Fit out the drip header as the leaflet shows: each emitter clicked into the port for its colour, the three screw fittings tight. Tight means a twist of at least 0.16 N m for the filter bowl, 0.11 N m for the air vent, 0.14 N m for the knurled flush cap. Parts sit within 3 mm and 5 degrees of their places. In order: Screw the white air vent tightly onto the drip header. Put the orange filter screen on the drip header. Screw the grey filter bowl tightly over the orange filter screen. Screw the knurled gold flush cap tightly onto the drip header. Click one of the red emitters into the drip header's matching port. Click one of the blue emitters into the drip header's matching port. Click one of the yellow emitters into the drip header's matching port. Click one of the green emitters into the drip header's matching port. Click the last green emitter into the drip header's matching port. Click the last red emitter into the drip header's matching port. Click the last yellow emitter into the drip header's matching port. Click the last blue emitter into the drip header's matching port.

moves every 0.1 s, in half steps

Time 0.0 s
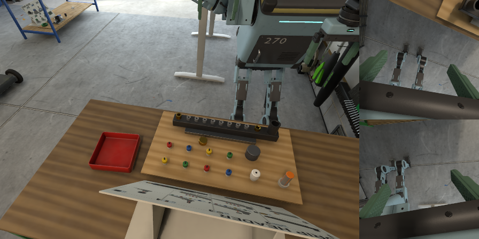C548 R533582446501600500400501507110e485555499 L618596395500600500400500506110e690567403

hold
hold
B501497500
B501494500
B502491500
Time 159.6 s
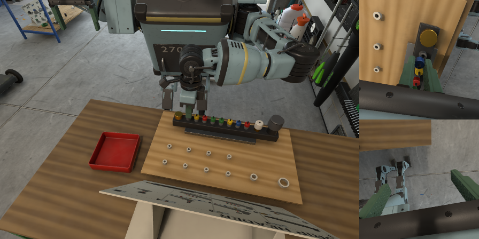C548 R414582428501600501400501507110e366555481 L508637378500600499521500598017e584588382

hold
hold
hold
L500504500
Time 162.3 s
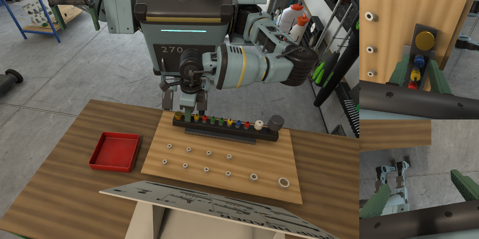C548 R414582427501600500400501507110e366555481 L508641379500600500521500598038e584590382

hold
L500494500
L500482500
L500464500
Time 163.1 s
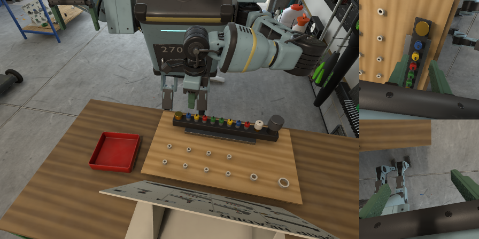C548 R414582427501600500400501507110e366555481 L511623380499600500520500598038e586582383

L541432511e534460514
L537444509
L525460506e521472511
L512476503e512474509
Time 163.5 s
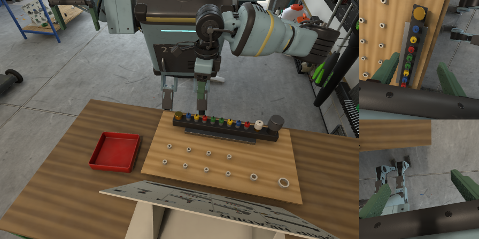C548 R414582427501600500400501507110e366555481 L518612382499600500520500598070e593575386

L506490501
hold
hold
hold
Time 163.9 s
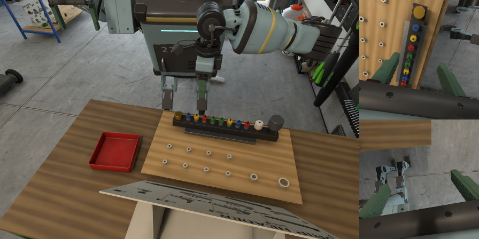C548 R414582427501600500400501507110e366555481 L519611382499600500520500598070e594573386

hold
hold
hold
hold
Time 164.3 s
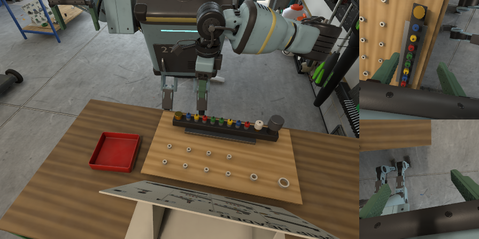C548 R414582427501600500400501507110e366555481 L519611382499600500520500598070e594573386

done
